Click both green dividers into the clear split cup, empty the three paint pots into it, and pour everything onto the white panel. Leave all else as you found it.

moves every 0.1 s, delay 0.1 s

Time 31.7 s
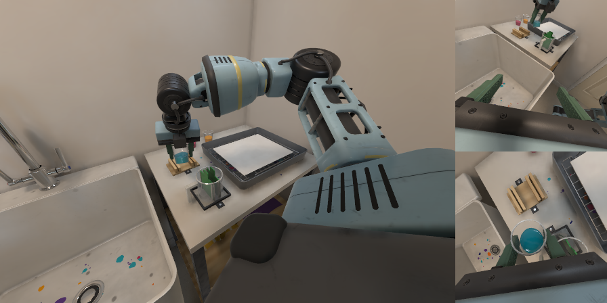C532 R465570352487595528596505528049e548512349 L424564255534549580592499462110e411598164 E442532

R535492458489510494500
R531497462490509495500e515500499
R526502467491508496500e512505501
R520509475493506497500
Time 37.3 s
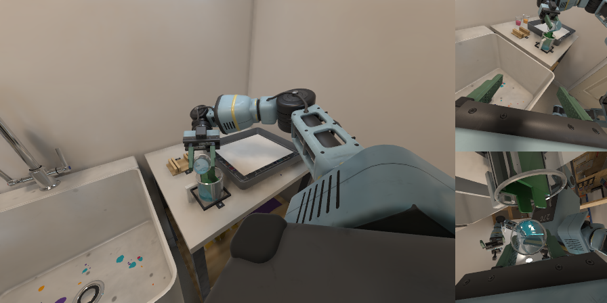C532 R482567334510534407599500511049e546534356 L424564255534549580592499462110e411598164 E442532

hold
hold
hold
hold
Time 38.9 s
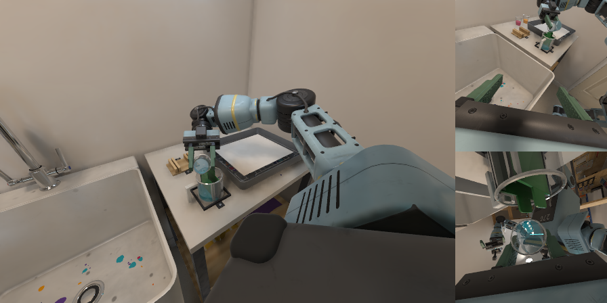C532 R482568334510536407599500511049e547534356 L424564255534549580592499462110e411598164 E442532

R501503496514500501500
R501506495520500502500
R501507494526499503500
R501509494530499503500e515489496
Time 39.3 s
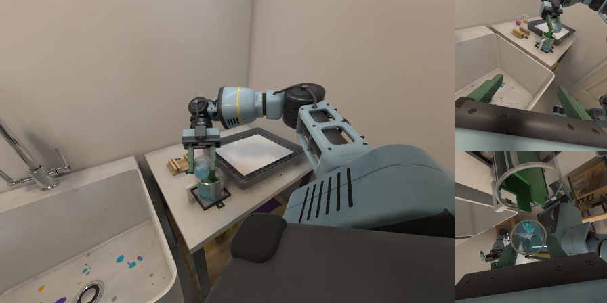C532 R483570332509561421599500511049e551529355 L424564255534549580592499462110e411598164 E442532

R500510495531500503500e515488495
R500510497532500504500e514486494
R501510498533500504500e510486494
R501510499532500503500
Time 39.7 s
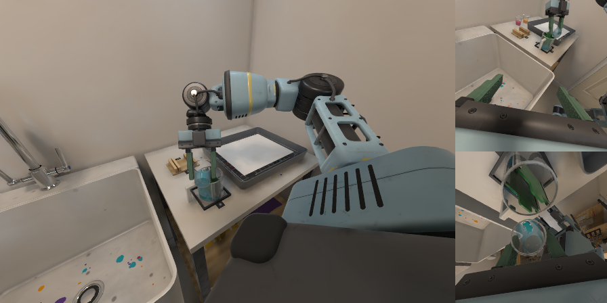C532 R483574330505591458599500511049e557523353 L424564255534549580592499462110e411598164 E442532

R500507501532500503500
R498503504532499503500
R494493509527498504500
R488485517522497504500
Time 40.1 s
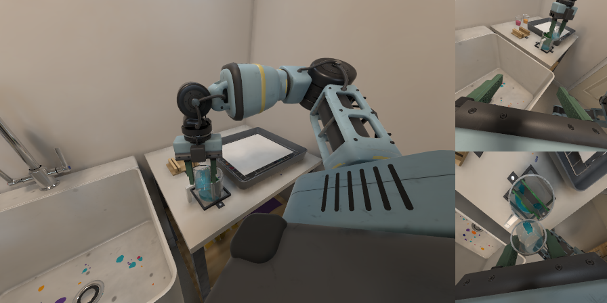C532 R482575332501600498599500512049e557517350 L424564255534549580592499462110e411598165 E442532

R475488532518493505500e486489496
R463497545515490506500e481497500
R458504551513488506500e478502502
R457506552513488506500e478504503
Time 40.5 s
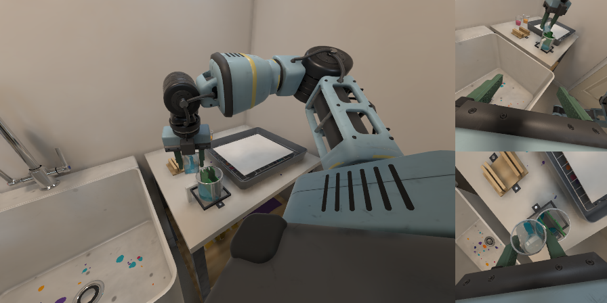C532 R470571346491597523597504523049e551512348 L424564255534549580592499462110e411598164 E442532

R457507551513488506500
R457507551513487507500
R457507552513487507500
R457506552513488507500
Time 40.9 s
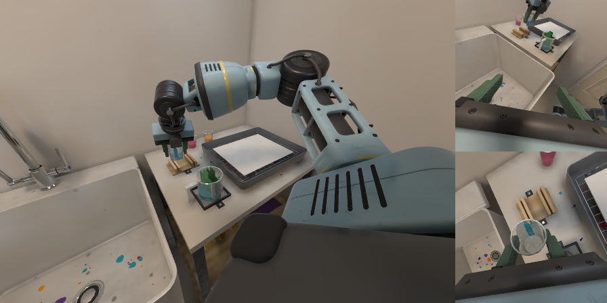C532 R452574368477590537591506541049e541513349 L424564255534549580592499462110e411598164 E442532

R457506551513488506500
R457506550513488506500e473518503
R458508550513488507500
R460511548513488507500
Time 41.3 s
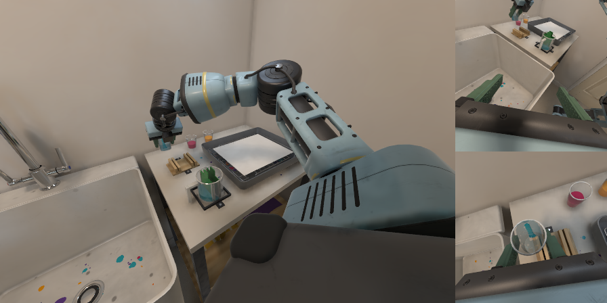C532 R433576389462579548582504558049e530518350 L424564255534549580592499462110e411598165 E442532

R466516540511490505500
R474521531508492504500
R483528521506495503500
R490531513504497503500
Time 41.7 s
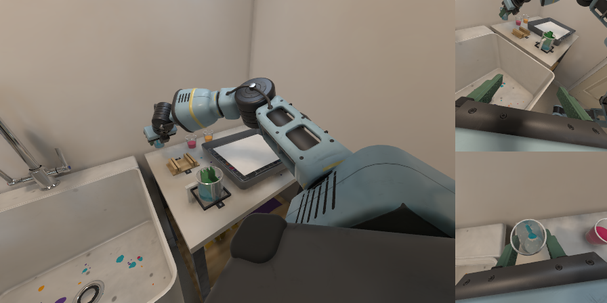C532 R419583405451569552573500568049e518528350 L424564255534549580592499462110e411598164 E442532

R495531506
R499526503
R501519501500500500500
R501512500
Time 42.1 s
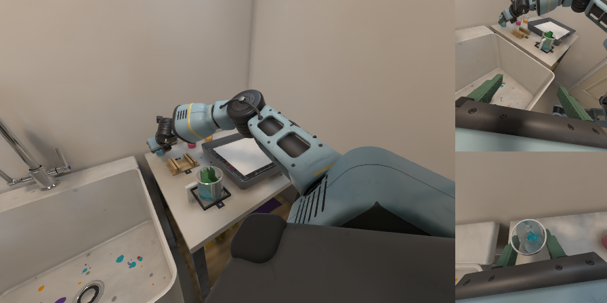C532 R417595407448567553572500570049e514534350 L424564255534549580592499462110e411598164 E442532

R500506500
R500502500500500500519
hold
hold
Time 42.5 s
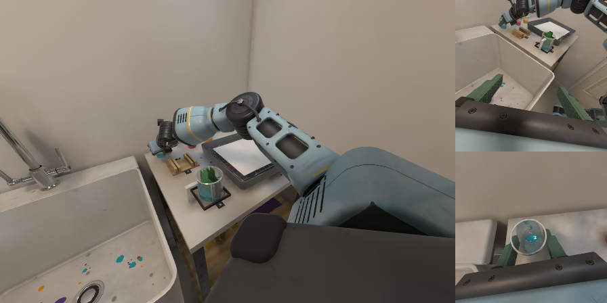C532 R417598407448567553572500570057e513536350 L424564255534549580592499462110e411598164 E442532

hold
hold
hold
hold
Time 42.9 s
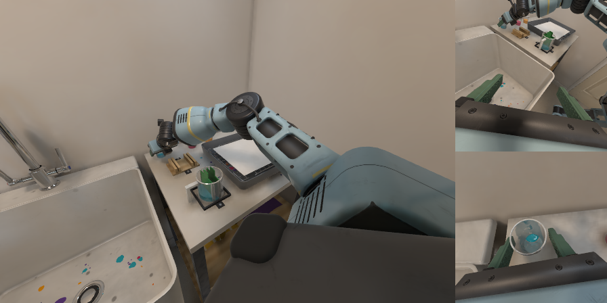C532 R418598407448567553572500570068e513536350 L424564255534549580592499462110e411598164 E442532

hold
R501493498
R504484496
R508473493e515485503
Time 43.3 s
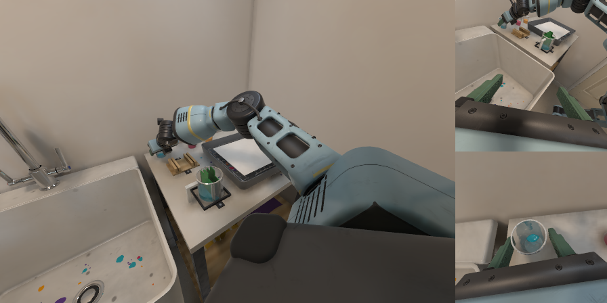C532 R418595406448567553572500570068e514535350 L424564255534549580592499462110e411598164 E442532

R512465492500501500506e520481503
R520459495499505499500e523478502
R531459500499510499500
R541474509498515499500
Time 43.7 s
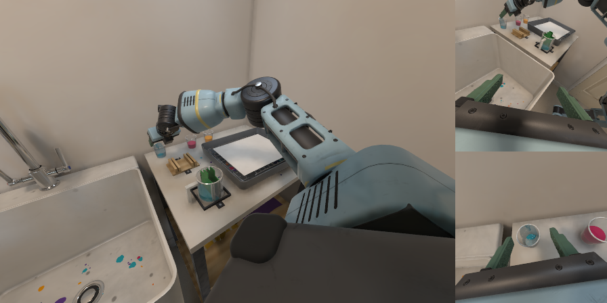C532 R425580404451568555575500566074e522527351 L424564255534549580592499462110e411598164 E442532

R548491518497520498500
R548505523497521498500
R543512523498520498500
R535516521498517498500
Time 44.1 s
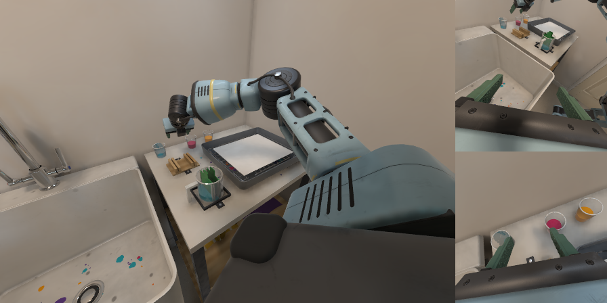C532 R444577412469570564590501543074e532522352 L424564255534549580592499462110e411598164 E442532

R526516518498513499500
R515516513499507499500
R506514508500503499500
R501508504500501500500
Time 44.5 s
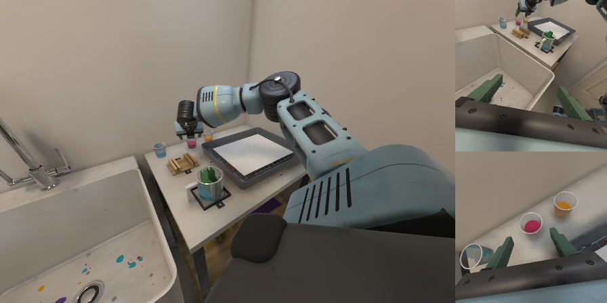C532 R454584418481572567596500528074e533524353 L424564255534549580592499462110e411598164 E442532

hold
hold
hold
R498506504500500500496
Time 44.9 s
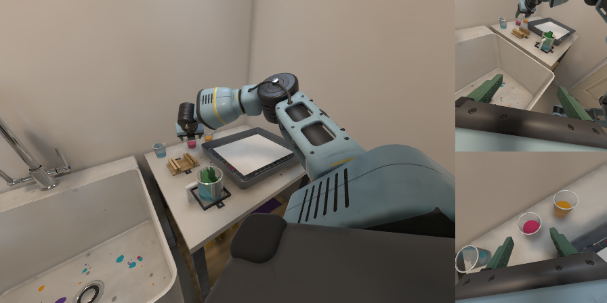C532 R454585419481572567596500527074e533525353 L424564255534549580592499462110e411598164 E442532

R497512509500500500492e492510502
R495517513e491515502
R495518516501500500497e486514501
R495518516e486514500
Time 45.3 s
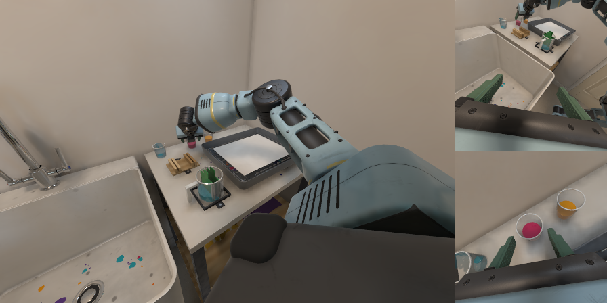C532 R452592424481572567596500527063e528530354 L424564255534549580592499462110e411598164 E442532

R496516514e487513500
R497513511
R498509509
R499505505
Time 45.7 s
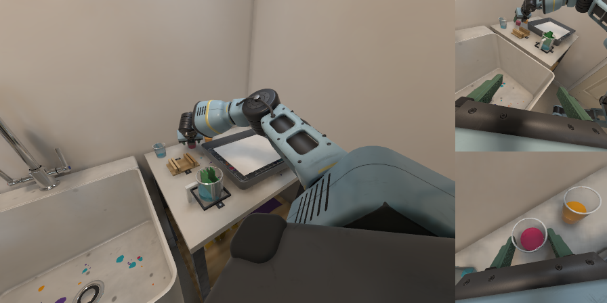C532 R451597429481572567596499527063e524534353 L424564255534549580592499462110e411598164 E442532

hold
hold
R500499500500500500483
hold
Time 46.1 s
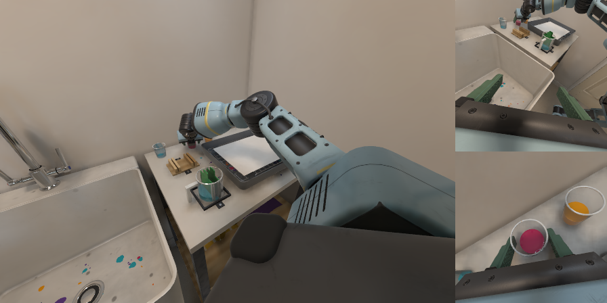C532 R451598430481572567596500527062e523536353 L424564255534549580592499462110e411598164 E442532

hold
hold
hold
hold
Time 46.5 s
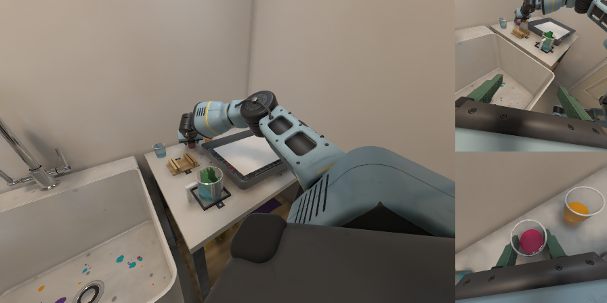C532 R451598430481572567596499527049e523536353 L424564255534549580592499462110e411598164 E442532

R499491500
R500481498499500500500
R503470490498500500500
R508464480496501499500
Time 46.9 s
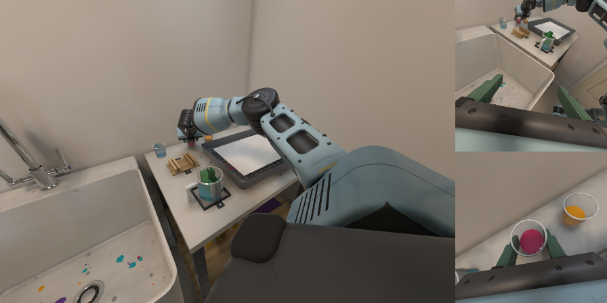C532 R451591428481573566596500527049e525532353 L424564255534549580592499462110e411598164 E442532

R513467468493502499500
R517474458490502498500
R520482452489502498500e530485500
R520487450489503497500
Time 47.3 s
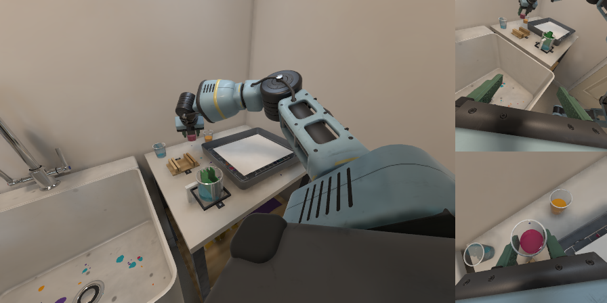C532 R457579414484579559597501525049e534524353 L424564255534549580592499462110e411598164 E442532

R520489449489503497500
R519489449489503498500
R520489449488503498500
R521489449488502497500
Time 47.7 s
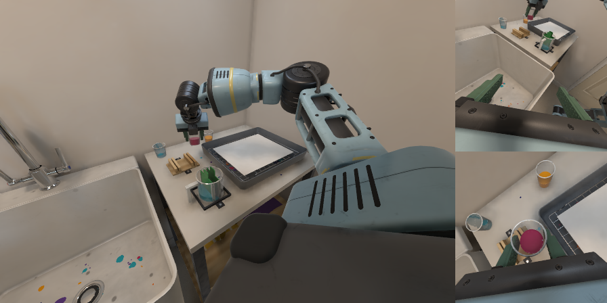C532 R466574390489589544598502521049e548518352 L424564255534549580592499462110e411598164 E442532

R520489449488502497500e519498498
R520489448488503497500e517500499
R520488448488503497500
R520488448489503498500
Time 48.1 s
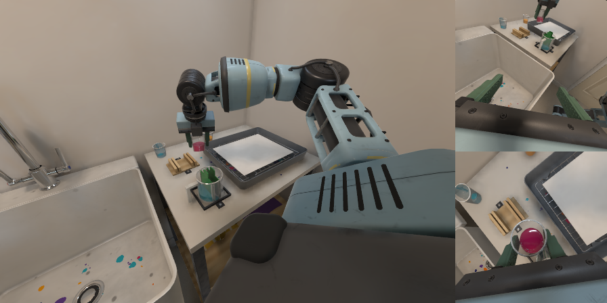C532 R474569371493595531598501518049e554517351 L424564255534549580592499462110e411598164 E442532

R520488448489503498500
R520489448488502497500
R519493450488502497500
R518497453489502497500
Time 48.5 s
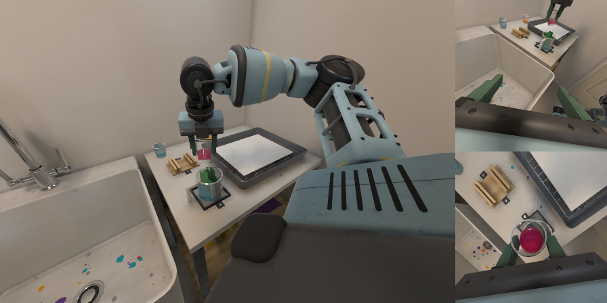C532 R484564347497599514599501514049e561515349 L424564255534549580592499462110e411598164 E442532

R515504462491502498500e506506501
R511512472493502499500
R507520482495502499500
R504523489
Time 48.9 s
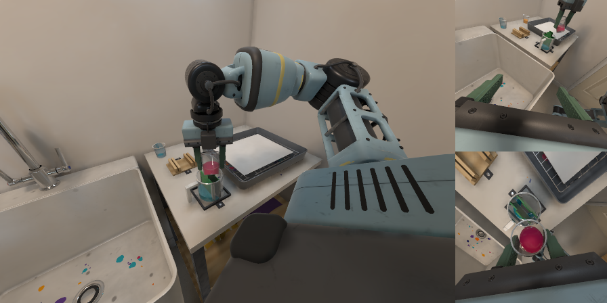C532 R488567335499600505599500512049e563517349 L424564255534549580592499462110e411598164 E442532

R502522495
R501519498
R500511500499500500500
hold
